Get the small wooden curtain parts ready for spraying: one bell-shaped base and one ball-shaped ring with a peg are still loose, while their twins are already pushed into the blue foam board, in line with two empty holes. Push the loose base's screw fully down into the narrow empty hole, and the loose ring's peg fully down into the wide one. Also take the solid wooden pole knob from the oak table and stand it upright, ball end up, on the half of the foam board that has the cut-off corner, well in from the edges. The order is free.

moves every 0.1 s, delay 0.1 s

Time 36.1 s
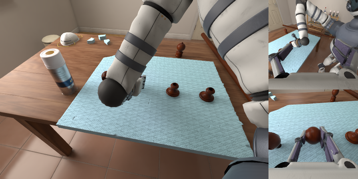C546 R502585346524554581596501471038e527502319 L449523275594525524527491404120e389513193

hold
R500500500500500500534
hold
hold
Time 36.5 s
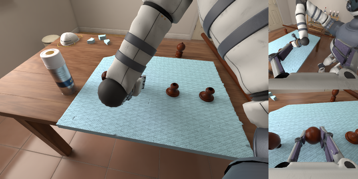C546 R502585346524554581596501471038e527502319 L449523275594525524527491404120e389513193

hold
hold
hold
hold
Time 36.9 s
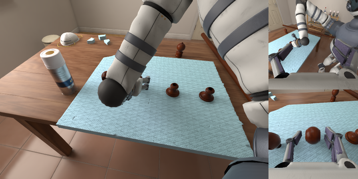C546 R502585346524554581596501471072e527502319 L449523275594525524527491404120e389513193

hold
hold
R500493501
R502484502
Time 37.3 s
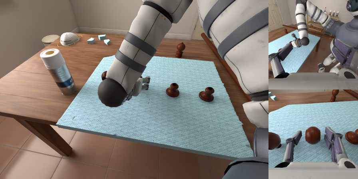C546 R502584346524554581596501471072e527502319 L449523275594525524527491404120e389513193

R509476508
R517472517
R526480527500501500500
R533493533500501500504
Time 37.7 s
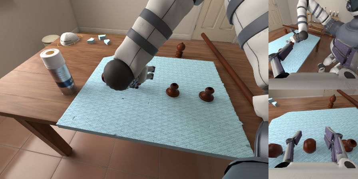C546 R507574351524554581596501471072e536495318 L449523275594525524527491404120e389513193

R537500537
R537502537500501500500
R537502537
R537502537
